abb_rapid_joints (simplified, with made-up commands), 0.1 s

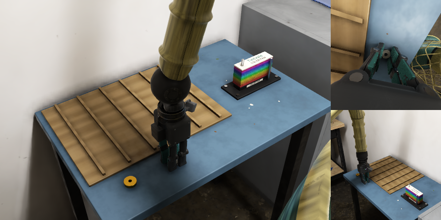R joints 129 16 4 121 -62 -15 153, 592 -276 800, -1 0 -100, -98 22 1, 20. Torso joints 661. Base. Camera 133 187 1500, 55 -53 -64, -71 -70 -3
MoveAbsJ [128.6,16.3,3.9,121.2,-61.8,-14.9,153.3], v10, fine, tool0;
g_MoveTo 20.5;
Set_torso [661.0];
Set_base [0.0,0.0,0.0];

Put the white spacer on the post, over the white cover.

MoveAbsJ [129.6,16.8,4.1,121.7,-61.4,-15.8,152.5], v40, fine, tool0;
g_MoveTo 16.3;
